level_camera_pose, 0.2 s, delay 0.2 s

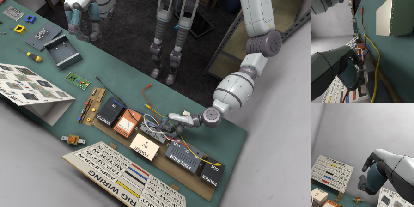R -211 416 363, 4 73 -68, -36 -63 -69, 5, tips 24 40 133, 26 77 135, 9 54 93. L 63 790 108, -60 48 -64, 76 8 -65, 0, tips 22 -45 133, 28 -69 136, 9 -56 79. Base. Camera 1650, 2 94 33, 100 -3 0
R447604341504573432464437431005t500500500i500500500m500500500 L516697277440548436576508435000t500500500i500500500m500500500 B500500500

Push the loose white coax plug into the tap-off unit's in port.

Ri500501500m500500499 L516701277440549437575509435000t504484492i503516490m500500501
